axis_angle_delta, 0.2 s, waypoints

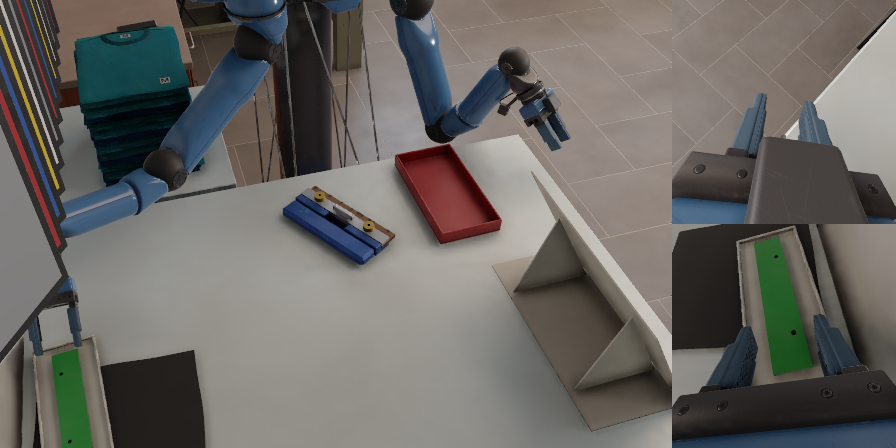R 484 -855 66, 79 -20 -58, -24 -97 0, 61. L 515 374 82, 66 24 -71, 34 -94 0, 37. Camera 1445 -810 1186, -61 36 -70, 51 86 0

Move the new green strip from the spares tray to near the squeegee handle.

right position: 0.0 0.0 -1.1; rotation: 0.86 -0.51 0.00 0.5
left position: 0.0 0.0 0.0
